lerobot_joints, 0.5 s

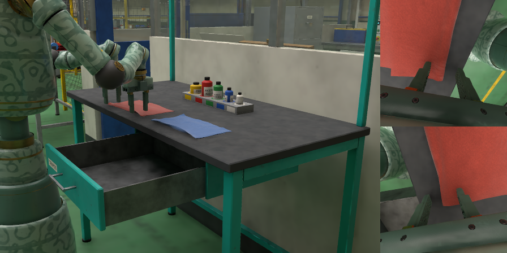R joints 38 23 -49 96 85 -126 0, 431 -138 886, 0 0 -100, 100 5 0, 50. L joints 39 13 -53 93 83 -131 15, 417 71 887, 0 0 -100, -100 -6 0, 49. Torso joints 414. Base. Camera -307 -1533 1242, 56 79 -26, 82 -58 0
{"right_j1.pos": 38.0, "right_j2.pos": 22.7, "right_j3.pos": -49.4, "right_j4.pos": 95.8, "right_j5.pos": 84.9, "right_j6.pos": -126.2, "right_j7.pos": 0.4, "right_grip.pos": 45, "left_j1.pos": 38.6, "left_j2.pos": 13.4, "left_j3.pos": -52.9, "left_j4.pos": 93.2, "left_j5.pos": 83.1, "left_j6.pos": -130.6, "left_j7.pos": 14.8, "left_grip.pos": 44, "t1.pos": 413.5, "forward.pos": 0.0, "left.pos": 0.0, "turn_left.pos": 0.0}

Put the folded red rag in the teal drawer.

{"right_j1.pos": 36.6, "right_j2.pos": 22.5, "right_j3.pos": -49.5, "right_j4.pos": 94.4, "right_j5.pos": 81.2, "right_j6.pos": -122.8, "right_j7.pos": -3.1, "right_grip.pos": 9, "left_j1.pos": 37.3, "left_j2.pos": 13.3, "left_j3.pos": -53.0, "left_j4.pos": 91.7, "left_j5.pos": 79.1, "left_j6.pos": -126.9, "left_j7.pos": 12.0, "left_grip.pos": 8, "t1.pos": 413.4, "forward.pos": 0.0, "left.pos": 0.0, "turn_left.pos": 0.0}
